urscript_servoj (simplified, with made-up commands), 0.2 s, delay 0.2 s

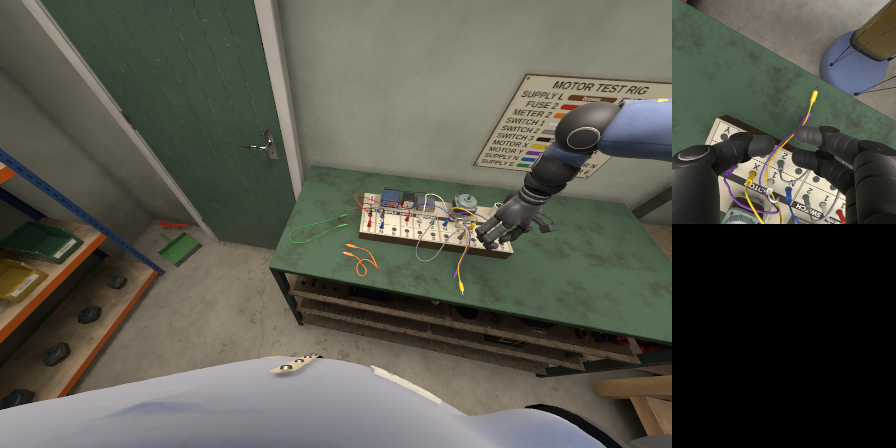R joints 117 58 -128 121 -74 7 35, 599 -398 172, -9 -3 -100, -41 91 1, 20, tips 0 -22 159, 15 21 160, -15 20 160. Torso joints 784. Base. Camera 130 8 753, 60 12 -79, 19 -98 0
servoj([2.0356, 1.0117, -2.2353, 2.1131, -1.2975, 0.1287, 0.6023])
rq_move(221)
set_thumb([0.000, -0.022, 0.159])
set_index([0.015, 0.021, 0.160])
set_middle([-0.015, 0.020, 0.160])
set_torso([0.784])
set_base([0.000, 0.000, 0.0000])

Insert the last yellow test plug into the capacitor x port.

servoj([2.0612, 1.1457, -2.2358, 2.2198, -1.2122, 0.0466, -0.1350])
set_thumb([0.000, -0.022, 0.158])
set_middle([-0.015, 0.020, 0.159])
set_base([0.000, 0.000, 0.0005])
